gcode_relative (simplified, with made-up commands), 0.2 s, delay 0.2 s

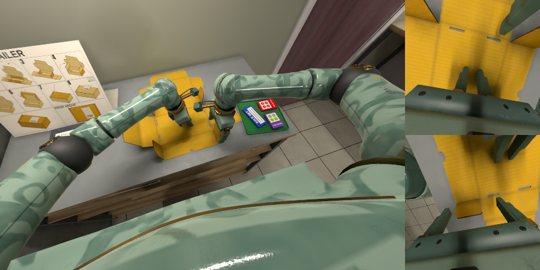R 402 -159 52, 1 10 -99, 100 2 1, 104. L 488 -67 17, 0 -31 -95, -100 -1 0, 20. Base. Camera 138 -19 546, 45 -14 -88, -30 -96 0

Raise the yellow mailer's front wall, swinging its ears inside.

T1 G91 G1 X16.0 Y0.1 Z14.5
T2 G91 G1 X-0.2 Y-0.1 Z-0.5
